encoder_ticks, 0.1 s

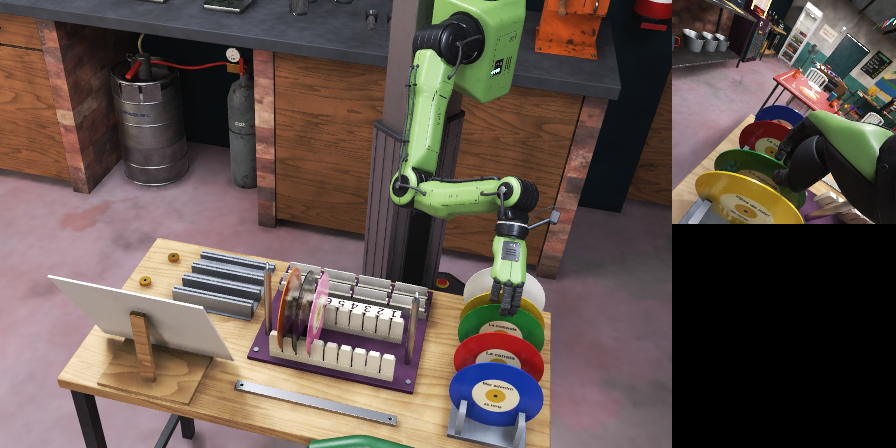R joints 22 32 101 -94 48, 552 -421 969, 7 -6 -100, 61 -78 9, 12, tips 15 33 124, 24 60 125, 7 61 126, -10 40 66. Torso joints 741. Base. Camera 1116 -1383 1956, -60 53 -60, 64 77 4
2300,2409,3193,979,2589,12,15,33,124,24,60,125,7,61,126,-10,40,66,741,0,0,2048

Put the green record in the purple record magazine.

2296,2407,3189,986,2591,13,15,33,124,24,60,126,7,61,126,-10,40,66,741,0,0,2048
